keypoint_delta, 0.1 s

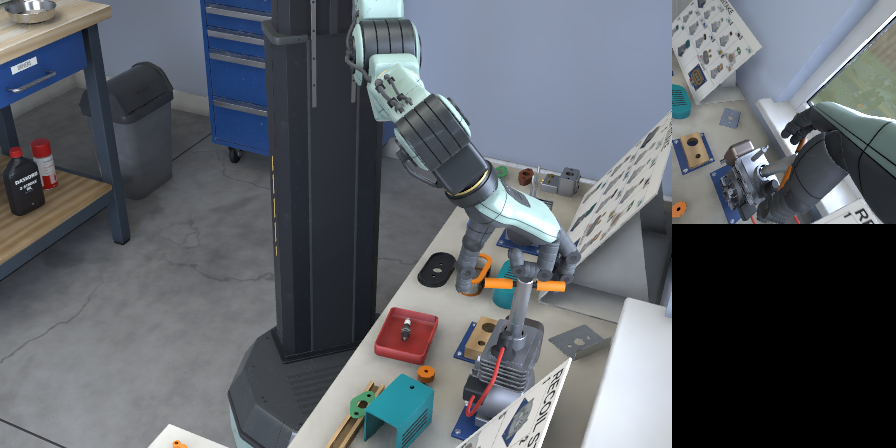R 234 628 863, 0 100 1, 100 0 9, 101, tips 19 -4 148, 31 116 150, 9 116 150, -13 48 80. Camera 887, 0 53 85, 100 0 0

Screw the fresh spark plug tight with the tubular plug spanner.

R500498478515500496485500499t500509500i500492500m500491500r500500500
